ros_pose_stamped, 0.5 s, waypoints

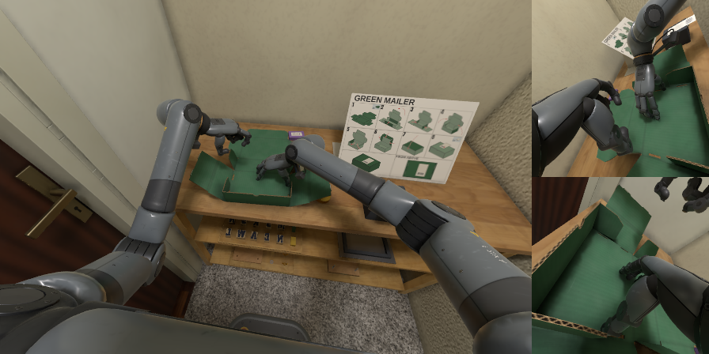R 612 50 17, 3 3 -100, 19 98 3, 96, tips 17 -11 122, 29 106 123, 6 107 125, -18 107 121. L 612 183 163, 15 -15 -98, -60 78 -21, 27, tips 17 -16 108, 27 -76 109, 6 -44 74, -13 -40 66. Base. Head 8 50. Camera 122 10 616, 64 9 -77, 14 -99 0
right_pose: {position: {x: 0.6119, y: 0.0504, z: 0.0167}, orientation: {x: 0.097, y: 0.995, z: 0.014, w: 0.012}}
right_gripper: {position: 0.0960}
right_thumb: {thumb_x: 0.0171, thumb_y: -0.0109, thumb_z: 0.1216}
right_index: {index_x: 0.0291, index_y: 0.1064, index_z: 0.1233}
right_middle: {middle_x: 0.0056, middle_y: 0.1069, middle_z: 0.1248}
right_ring: {ring_x: -0.0180, ring_y: 0.1069, ring_z: 0.1214}
left_pose: {position: {x: 0.6121, y: 0.1835, z: 0.1628}, orientation: {x: -0.321, y: 0.941, z: -0.096, w: 0.045}}
left_gripper: {position: 0.0274}
left_thumb: {thumb_x: 0.0173, thumb_y: -0.0161, thumb_z: 0.1077}
left_index: {index_x: 0.0266, index_y: -0.0760, index_z: 0.1092}
left_middle: {middle_x: 0.0056, middle_y: -0.0439, middle_z: 0.0744}
left_ring: {ring_x: -0.0131, ring_y: -0.0400, ring_z: 0.0664}
base: {forward: 0.0000, left: 0.0000, turn_left: 0.000}
head: {pan: 0.141, tilt: 0.874}

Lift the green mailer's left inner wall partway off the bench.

right_pose: {position: {x: 0.6055, y: 0.0596, z: 0.0217}, orientation: {x: 0.130, y: 0.992, z: 0.006, w: 0.003}}
right_gripper: {position: 0.0949}
right_thumb: {thumb_x: 0.0178, thumb_y: -0.0077, thumb_z: 0.1225}
right_index: {index_x: 0.0288, index_y: 0.1066, index_z: 0.1234}
right_middle: {middle_x: 0.0056, middle_y: 0.1004, middle_z: 0.1265}
right_ring: {ring_x: -0.0178, ring_y: 0.1071, ring_z: 0.1213}
left_pose: {position: {x: 0.6871, y: 0.2244, z: 0.1228}, orientation: {x: -0.211, y: 0.975, z: -0.009, w: 0.070}}
left_gripper: {position: 0.0208}
left_thumb: {thumb_x: 0.0173, thumb_y: -0.0188, thumb_z: 0.1072}
left_index: {index_x: 0.0262, index_y: -0.0710, index_z: 0.1089}
left_middle: {middle_x: 0.0056, middle_y: -0.0440, middle_z: 0.0740}
left_ring: {ring_x: -0.0132, ring_y: -0.0401, ring_z: 0.0657}
base: {forward: 0.0000, left: 0.0000, turn_left: -0.001}
head: {pan: 0.143, tilt: 0.873}
